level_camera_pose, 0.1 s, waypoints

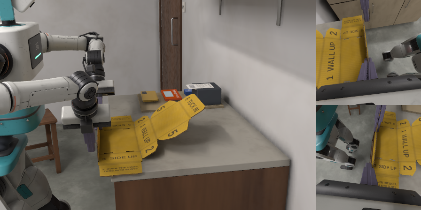R -211 441 974, -7 86 50, 99 0 14, 0. L -221 453 1171, 7 87 -49, -99 0 -14, 3. Base. Camera 1337, -1 31 95, 100 2 0
R447610494493586550599500514000 L445613543507587451401500486003 B500500500

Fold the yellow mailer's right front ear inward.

R460613499493587550599500513000 L445614543507587450401500486000
